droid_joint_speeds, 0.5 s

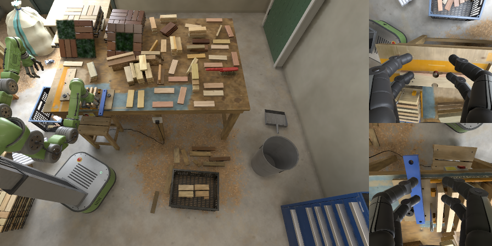R joints -20 0 44 73 120 149 20, 501 -35 845, 5 4 -100, -49 87 1, 40, tips 19 -28 147, 18 28 147, -18 28 147, -18 -28 147. L joints 32 17 67 24 119 149 -63, 505 459 914, -9 -5 -99, 87 49 -10, 62, tips 18 39 147, 18 -39 147, -18 -39 146, -18 38 146. Torso joints 668. Base. Camera 127 -971 2091, 40 20 -89, 47 -88 2

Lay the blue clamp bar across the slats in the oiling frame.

[0.11, 0.33, -0.18, -0.30, 0.06, -0.11, -0.04, 0.68, 0.000, 0.000, 0.000, 0.000, 0.000, 0.000, 0.000, 0.000, 0.000, 0.000, 0.000, 0.000, 0.00, -0.01, 0.01, 0.00, 0.00, 0.00, 0.00, 0.51, 0.000, 0.000, 0.000, 0.000, 0.000, 0.000, 0.000, 0.000, 0.000, 0.000, 0.000, 0.000, 0.000, 0.000, 0.000, 0.000]
